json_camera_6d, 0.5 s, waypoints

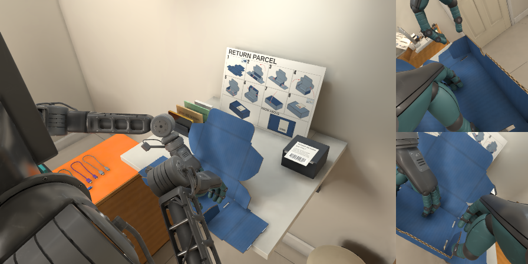R 22 192 779, 10 78 61, 71 -49 51, 33, tips 15 23 124, 21 71 125, 4 71 125, -12 72 122. L -31 179 938, 8 81 58, -72 -36 60, 83, tips 17 3 124, 22 -95 125, 5 -96 124, -13 -96 122. Base. Camera 1525, -8 -81 -58
{"right": {"position": [0.022, 0.192, 0.779], "rotation": [-0.702, -0.381, 0.602, 0.705, -0.492, 0.511], "gripper": 0.033, "thumb": [0.015, 0.023, 0.124], "index": [0.021, 0.071, 0.125], "middle": [0.004, 0.071, 0.125], "ring": [-0.012, 0.072, 0.122]}, "left": {"position": [-0.031, 0.179, 0.938], "rotation": [-0.690, 0.469, -0.552, -0.720, -0.357, 0.596], "gripper": 0.083, "thumb": [0.017, 0.003, 0.124], "index": [0.022, -0.095, 0.125], "middle": [0.005, -0.096, 0.124], "ring": [-0.013, -0.096, 0.122]}, "base": [0.000, 0.000, 0.000]}

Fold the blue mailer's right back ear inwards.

{"right": {"position": [0.099, 0.208, 0.762], "rotation": [-0.997, 0.034, 0.063, 0.025, -0.656, 0.754], "gripper": 0.053, "thumb": [0.015, 0.012, 0.125], "index": [0.021, 0.081, 0.126], "middle": [0.004, 0.081, 0.125], "ring": [-0.012, 0.082, 0.122]}, "left": {"position": [-0.035, 0.196, 0.948], "rotation": [-0.688, 0.464, -0.558, -0.722, -0.368, 0.585], "gripper": 0.080, "thumb": [0.015, 0.001, 0.125], "index": [0.021, -0.095, 0.125], "middle": [0.004, -0.095, 0.125], "ring": [-0.012, -0.096, 0.122]}, "base": [0.000, 0.000, 0.000]}
